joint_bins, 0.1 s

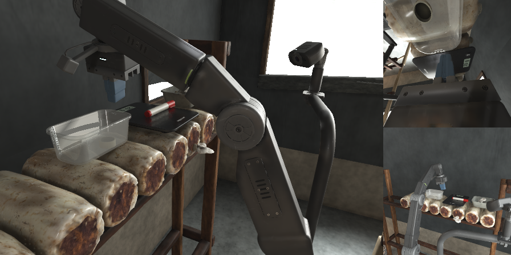R joints -8 18 45 -13 111 91, 418 -24 204, 11 -19 -98, 99 5 11, 0. Camera 33 425 342, 38 -86 -35, -91 -42 3

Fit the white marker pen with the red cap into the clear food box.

137 124 135 132 123 122 52
